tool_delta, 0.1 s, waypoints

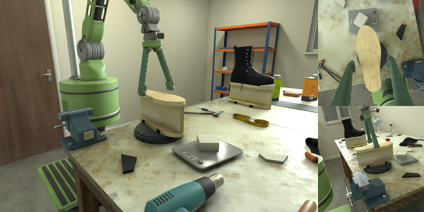R -11 169 890, 10 99 -9, -81 3 -59, 135. Camera 374, 0 26 96, 100 1 0

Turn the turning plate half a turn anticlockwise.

R505582476500500500456
